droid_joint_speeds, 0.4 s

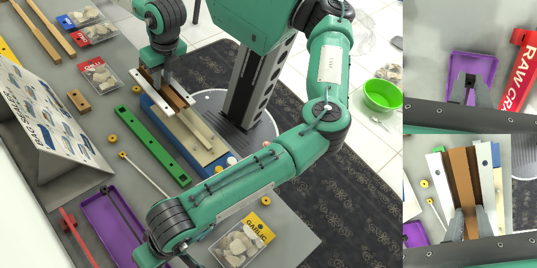R joints 93 13 -80 99 94 -100 4, 513 41 200, 0 0 -100, -99 14 0, 21. L joints 92 30 -102 46 98 -76 -83, 816 357 75, 12 -2 -99, 98 -14 12, 15. Torso joints 536. Base. Camera 966 497 854, -50 -33 -80, -68 72 13

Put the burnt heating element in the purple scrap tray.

[0.00, 0.00, 0.00, 0.00, 0.00, 0.00, 0.00, 1.00, -0.01, 0.00, 0.01, -0.01, 0.00, 0.02, -0.01, 1.00, 0.000, 0.000, 0.000, 0.000]
